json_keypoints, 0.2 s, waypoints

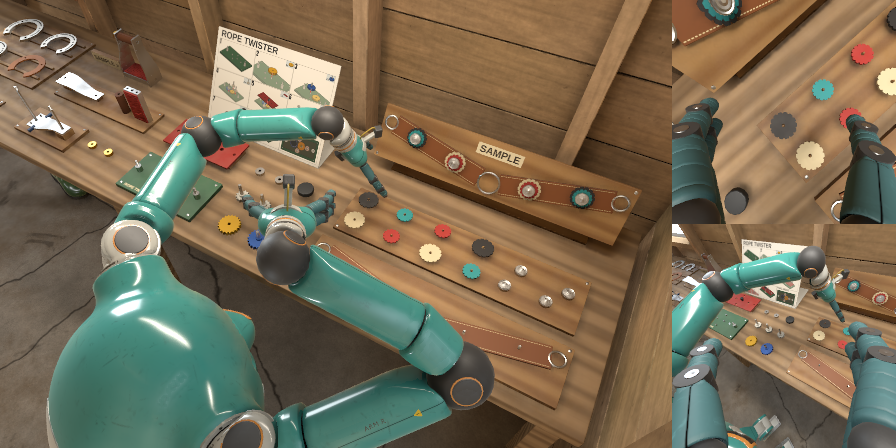R 336 55 1263, 46 72 -51, 81 -58 -8, 126, tips 0 -75 146, 12 74 147, -12 74 147. L 664 207 1001, 50 -11 -86, -37 -92 -9, 126, tips 0 75 145, 12 -74 147, -12 -74 147. Base. Camera 72 -467 1949, 34 50 -80, 80 -60 -3
{"right": {"points": [280.1, -31.8, 1325.0, 276.2, 97.0, 1268.9, 395.1, 12.8, 1257.6], "thumb": [0.0, -74.9, 145.6], "index": [11.5, 73.6, 146.7], "middle": [-11.5, 73.6, 146.7]}, "left": {"points": [604.2, 220.8, 1104.8, 636.5, 140.0, 994.5, 690.7, 275.0, 1008.3], "thumb": [0.0, 75.1, 145.4], "index": [11.5, -74.1, 146.5], "middle": [-11.5, -74.1, 146.5]}, "base": [0.0, 0.0, 0.000]}

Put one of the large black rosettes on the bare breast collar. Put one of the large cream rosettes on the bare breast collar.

{"right": {"points": [277.8, -32.3, 1308.8, 274.0, 96.5, 1252.8, 392.9, 12.4, 1241.8]}, "left": {"points": [603.8, 220.9, 1091.6, 636.6, 140.0, 981.5, 690.7, 275.0, 995.4]}, "base": [-0.1, -0.1, 0.000]}
